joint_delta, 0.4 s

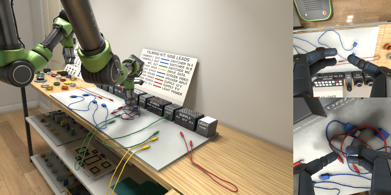R joints -31 28 62 29 -61 131, 580 131 45, 0 0 -100, -31 -95 0, 16, tips 0 -17 130, 12 16 131, -12 16 131. L joints 16 -3 138 -38 -109 -137, 371 371 230, 0 0 -100, 18 98 0, 20, tips 0 19 130, 12 -18 131, -12 -18 131. Torso joints 727. Base. Camera -97 -672 447, 68 66 -33, 71 -70 7

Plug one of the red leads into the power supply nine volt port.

R498508447505545490499t500501500i500499500m500499500 L500500500500500500501t500500499i500500500m500500500 B500500500
